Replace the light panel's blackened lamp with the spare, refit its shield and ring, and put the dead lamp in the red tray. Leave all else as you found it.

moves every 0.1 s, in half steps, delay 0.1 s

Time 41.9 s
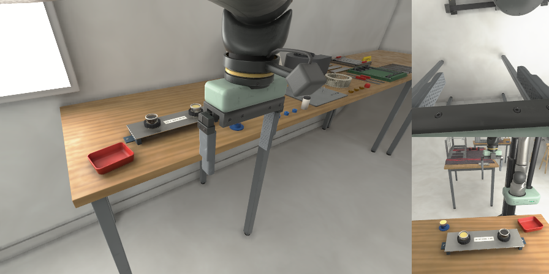C531 R513551321500600500415500447110e484493235

hold
B500497500
B500488500
B500476500
B500465500
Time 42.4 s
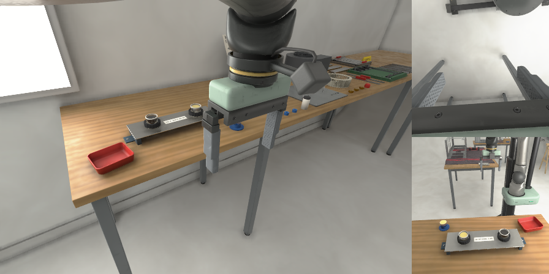C531 R515551322500600500415500447110e486493236

B500455500
B500447500
B500442500
B500438500
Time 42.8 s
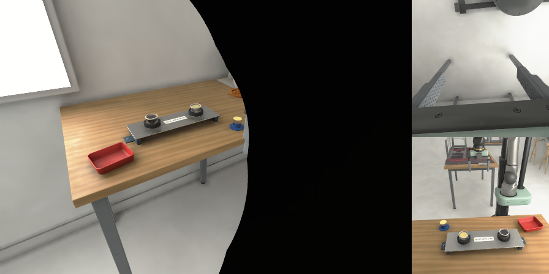C531 R533551333500600500415500447110e502493246

B500436500
B499437499
B499440499
B501445500
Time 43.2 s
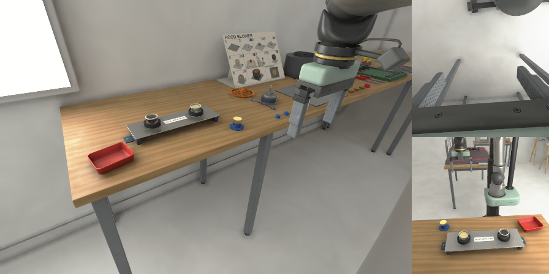C531 R558551348500600500415500447110e526493261

B501452500
B499461500
B499470500
B500482500
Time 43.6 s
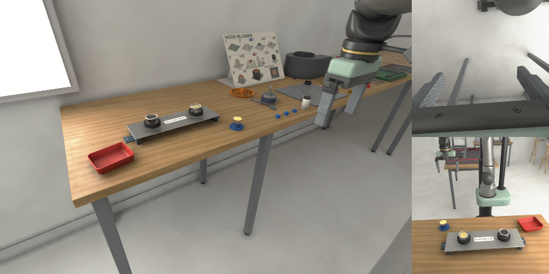C531 R575551359500600500415500447110e545493272

B500493500
hold
hold
hold
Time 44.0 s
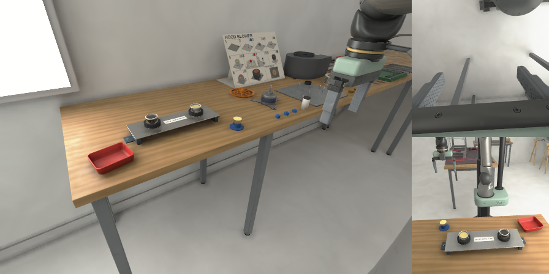C531 R578551360500600500415500447110e549493275

hold
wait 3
R500502500e500488500
Re500482500
Re500480500
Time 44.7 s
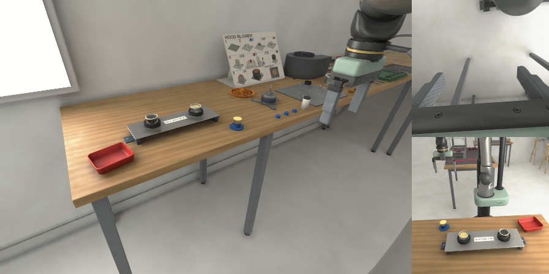C531 R578551360500600500415500447110e549492275

Re500480500
Re500476500
Re501472503
Re501468503
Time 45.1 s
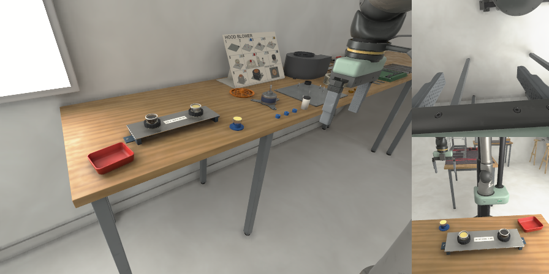C531 R578551360500600500415500447110e549488275

Re501466503
Re500464504
Re499462506
Re501460507
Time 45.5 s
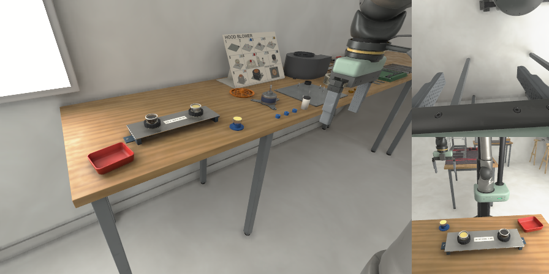C531 R577551360500600500415500447110e549480276

Re503460508
Re503460508
Re502460510
Re502460510
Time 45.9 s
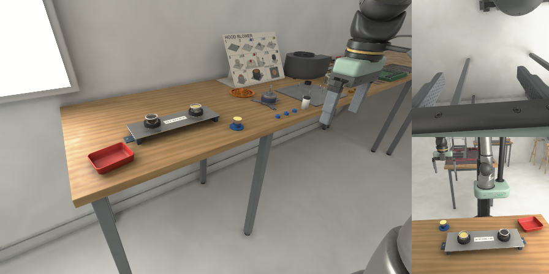C531 R578551360500600500415500447110e549471277

Re501460512
Re503460512
Re502460514
Re502460514
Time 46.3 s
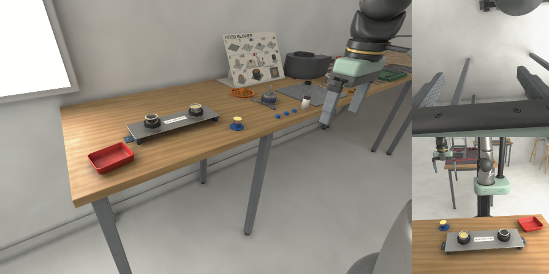C531 R577551361500600500415500447110e550462280

Re504462515
Re503462517
Re503462517
Re503464517
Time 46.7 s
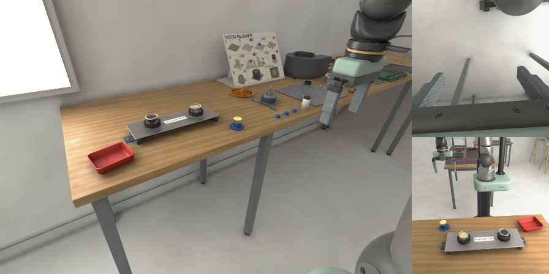C531 R578551360500600500415500447110e550454284

Re504464520
Re503468517
R500498500e502474514
Re501480512
